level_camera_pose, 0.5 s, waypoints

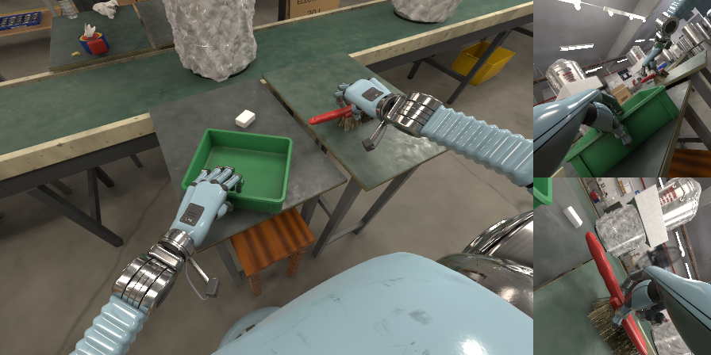R 251 431 549, 29 89 36, -50 -18 85, 38, tips 16 61 127, 26 116 127, 7 116 127, -9 63 72, -21 60 63. L -83 470 274, 22 89 41, -30 46 -84, 30, tips 17 -66 126, 25 -112 128, 6 -112 127, -11 -113 122, -28 -114 106. Camera 1298, 0 82 58, 100 0 0
R563608387529589536450482585038t500500500i500500500m500500500r500500500l500500500 L479618318522589541470546416030t500500500i500500500m500500500r500500500l500500500

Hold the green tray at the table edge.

R563608387529589536450482585017t501515499i499490499m500491498r500500495l501500496 L479622319522589541471546416013t500492500i500510500m500510500r500510500l500510500
